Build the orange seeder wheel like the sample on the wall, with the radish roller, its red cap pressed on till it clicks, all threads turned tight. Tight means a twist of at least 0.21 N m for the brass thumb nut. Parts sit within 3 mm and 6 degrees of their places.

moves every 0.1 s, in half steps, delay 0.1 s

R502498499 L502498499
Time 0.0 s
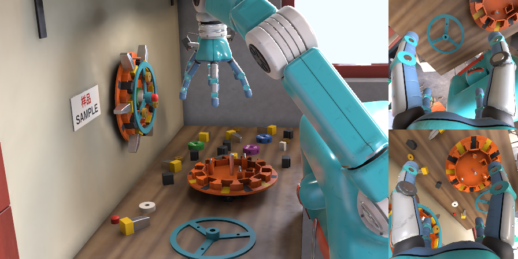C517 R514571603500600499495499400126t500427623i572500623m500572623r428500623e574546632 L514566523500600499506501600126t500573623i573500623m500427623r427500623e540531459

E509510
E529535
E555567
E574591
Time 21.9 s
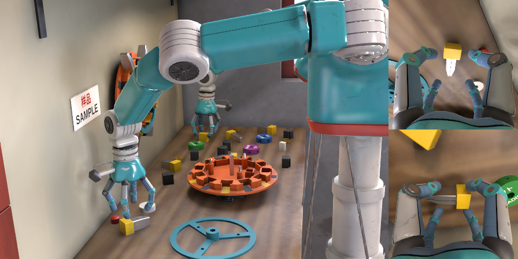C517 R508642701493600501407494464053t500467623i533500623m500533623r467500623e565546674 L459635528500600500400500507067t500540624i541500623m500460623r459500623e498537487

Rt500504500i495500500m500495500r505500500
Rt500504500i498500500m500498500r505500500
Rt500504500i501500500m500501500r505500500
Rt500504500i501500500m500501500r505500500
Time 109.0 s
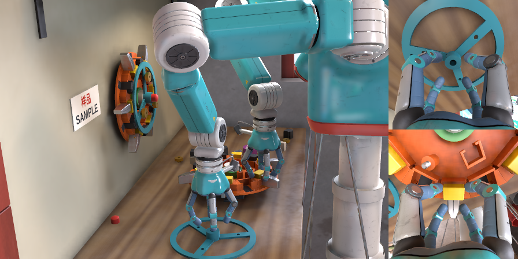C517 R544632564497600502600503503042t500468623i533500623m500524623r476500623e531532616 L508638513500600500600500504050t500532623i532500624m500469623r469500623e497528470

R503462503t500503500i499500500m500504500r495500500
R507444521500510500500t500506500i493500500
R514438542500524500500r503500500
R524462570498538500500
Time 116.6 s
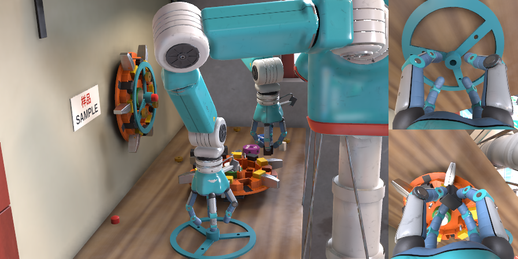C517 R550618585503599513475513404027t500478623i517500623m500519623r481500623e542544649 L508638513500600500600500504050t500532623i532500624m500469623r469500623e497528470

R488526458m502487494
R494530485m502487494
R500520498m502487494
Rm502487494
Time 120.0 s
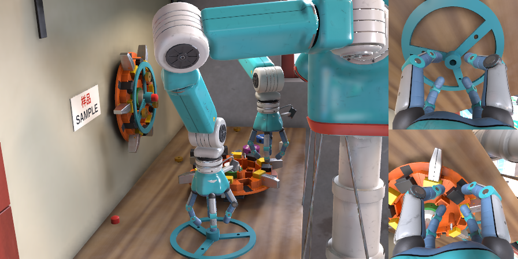C517 R550624583499600500477500403041t500473623i527500623m500527623r473500624e544549651 L508638513500600500600500504050t500532623i532500624m500469623r469500623e497528470

R535510599500488498500
R533512599500488500500r500500499e572468581
R531512600500490500500e576460576
R531512600500490500500
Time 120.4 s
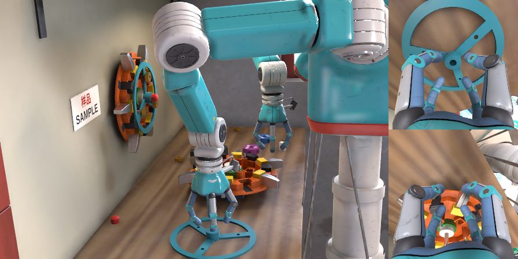C517 R556625604499600500485500401042t500472623i528500623m500527623r472500624e558542670 L508638513500600500600500504050t500532623i532500624m500469623r469500623e497528470

R531510600500490500500
R531510600500490500500
R531512600502490500500
R531512601502488500500
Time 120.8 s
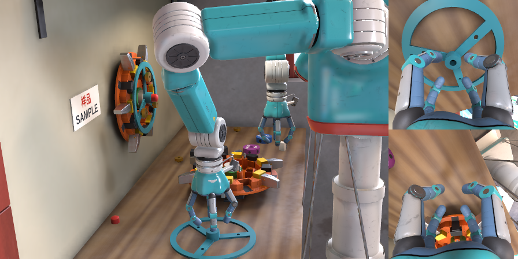C517 R563628626500600499493499400042t500472623i528500623m500527623r472500623e577533683 L508638513500600500600500504050t500532623i532500624m500469623r469500623e497528470

R533512601500488500500
R531512600500490500500
R529512594500490500500
R524510583500490500500
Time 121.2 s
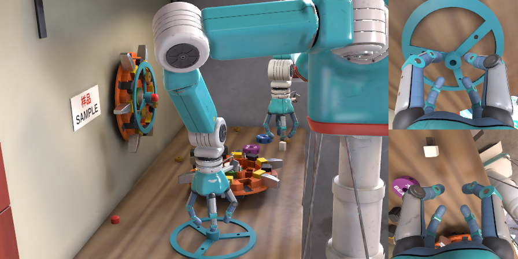C517 R570631648500600500501500400042t500472623i528500623m500527623r472500623e596524689 L508638513500600500600500504050t500532623i532500624m500469623r469500623e497528470

R519510559
R511510536502496500500
R506506517
hold
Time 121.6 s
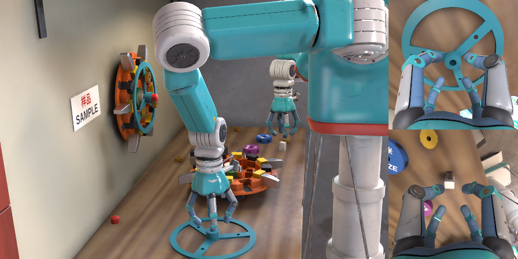C517 R574634661500600500506500400042t500472623i528500623m500527623r472500623e604521689 L508638513500600500600500504050t500532623i532500624m500469623r469500623e497528470

hold
hold
R500508502
R501520506
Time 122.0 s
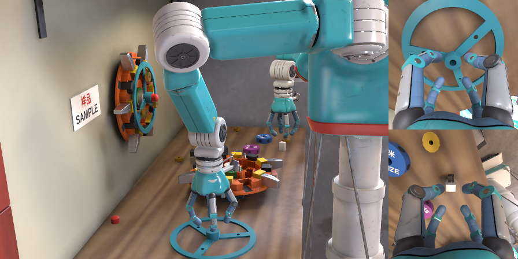C517 R574634662500600500506500400042t500472623i528500623m500527623r472500623e604521689 L508638513500600500600500504050t500532623i532500624m500469623r469500623e497528470

R502528508
R501532506t500504500i495500500m500495500r504500500
R501528504t500505500m500494500
R502522500t500505500i495500500m500494500r504500500
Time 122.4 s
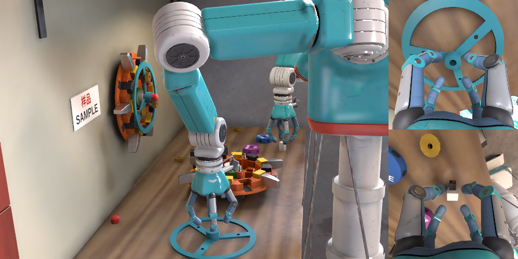C517 R574642664500600500506500400035t500475623i525500623m500524624r475500623e600526690 L508638513500600500600500504050t500532623i532500624m500469623r469500623e497528470

R501510498t500505500i494500500m500494500r504500500
R502502500t500505500i494500500m500494500r504500500
Rt500505500i494500500m500494500r504500500
Rt500505500i494500500m500494500r505500500
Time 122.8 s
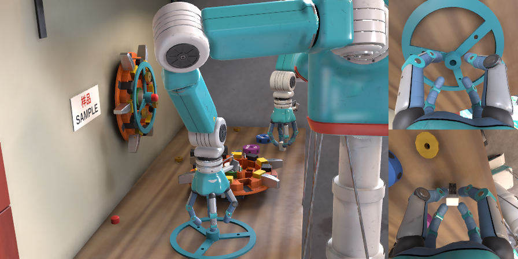C517 R574644664500600500506500400024t500481623i519500624m500519624r479500623e599528689 L508638513500600500600500504050t500532623i532500624m500469623r469500623e497528470

Rt500501500i494500500m500498499
Ri494500500r499500500
Rt500505497i494500496m500492496r506500497
Rt500510495i488500493m500485493r513500494
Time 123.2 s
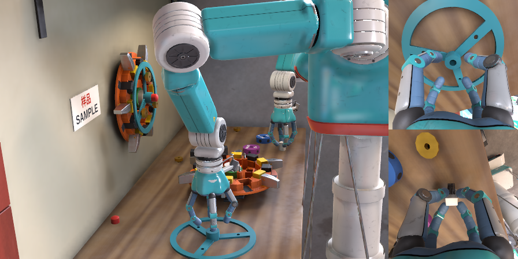C517 R574644664500600500506500400021t500482624i515500624m500517623r479500624e599528689 L508638513500600500600500504050t500532623i532500624m500469623r469500623e497528470

hold
Rt500508497i494500497m500491496
R502494500r513500494
R500480500
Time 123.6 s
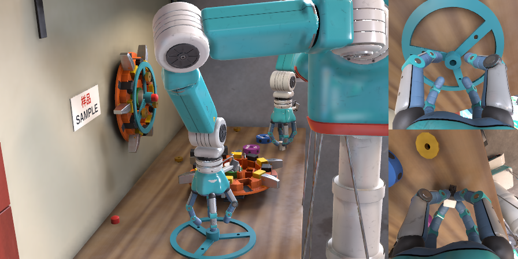C517 R574644664500600500506500400014t500485622i511500621m500512622r480500623e599528689 L508638513500600500600500504050t500532623i532500624m500469623r469500623e497528470

R499462496500498500500m499492496
R493444481500486502500
R482434461500472502500
R472444435502454500500
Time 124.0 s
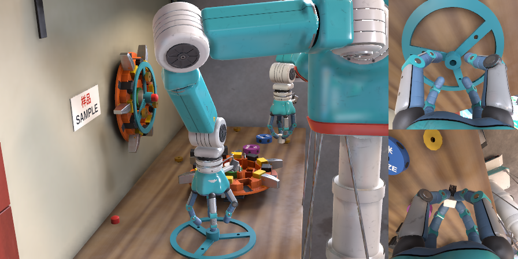C517 R573635661500600501513501401014t500485623i511500621m500512622r480500623e602523690 L508638513500600500600500504050t500532623i532500624m500469623r469500623e497528470

R462462415503440497500i496499498m499492496r514499494
R458476405505434497500i496499498m499492496r514499494
R458480403504432499500i496499498m498492496r514499494
R460480403503430497500i496499498m498492496r514499494
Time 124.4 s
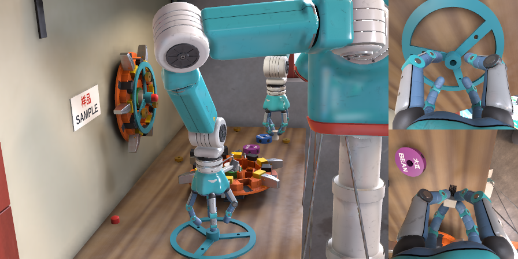C517 R564627643501600504555503416014t500485623i511500621m500512622r481500623e590523687 L508638513500600500600500504050t500532623i532500624m500469623r469500623e497528470

R460478405503432497500i496499498m498492496r514499493
R458478405503432495500i496499498m498491496r514499493
R458480405503432495500t500508496i497499499m498491496r514499494
R458480403503432495500i497499499m498492496r514499494
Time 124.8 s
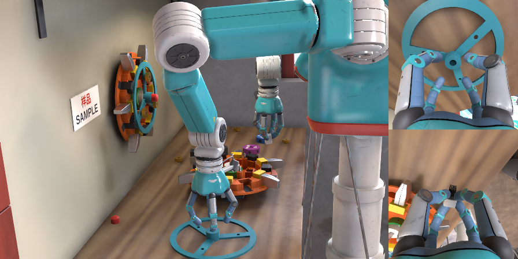C517 R554623619502600507592502461014t500485623i511500622m500512622r481500623e559525672 L508638513500600500600500504050t500532623i532500624m500469623r469500623e497528470

R460480405503432495500i497499499m498491496r514499494
R458480405502432493500i496499498m498491496r514499493
R458480405502432493500i496499498m498491496r514499493
R458482403502432493500i496499498m498491495r515499493
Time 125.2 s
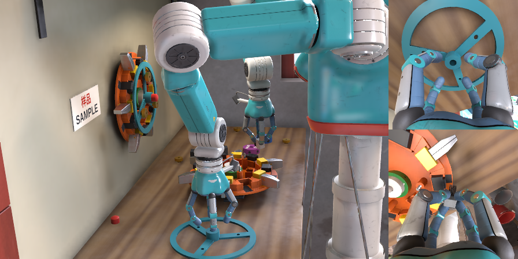C517 R545619601502599510600497505014t500485623i511500622m500512622r481500623e544523656 L508638513500600500600500504050t500532623i532500624m500469623r469500623e497528470

R461488409502434493500i497499498m498491495r515498493
R467508426502446493500i497499499m498491496r515498493
R476528446501462496500i497499499m497492496r515498493
R488536470500478498500i497499499m497492496r515498493
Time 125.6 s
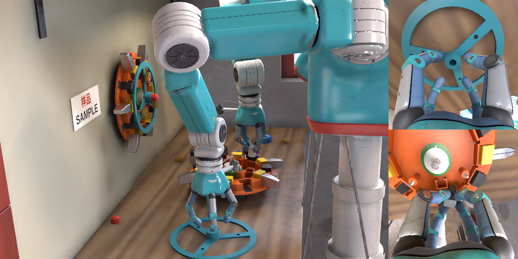C517 R538619583503599514588491546014t500485623i512500622m500512622r481500623e534522635 L508638513500600500600500504050t500532623i532500624m500469623r469500623e497528470

R497532488i496499499m497491496r515498493
R502518500500498500500i497499499m497491496r515498493
R502506501i497499498m497491496r515498493
Ri497499498m497491496r515498493
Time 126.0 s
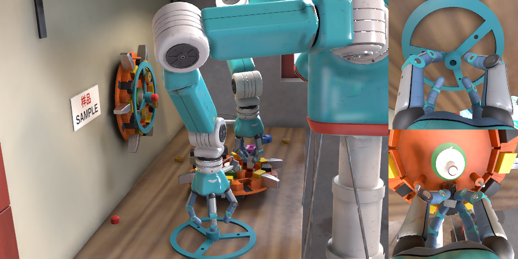C517 R537625580503599514585490552014t500485623i511500622m500512622r481500623e533528630 L508638513500600500600500504050t500532623i532500624m500469623r469500623e497528470

Ri497499498m497491495r515498493
R500496500498498500500i497499499m497491496r515498493
R498498500496488499500i497499499m497491496r515498493
R499500502494478499500i497499499m497492496r515498493
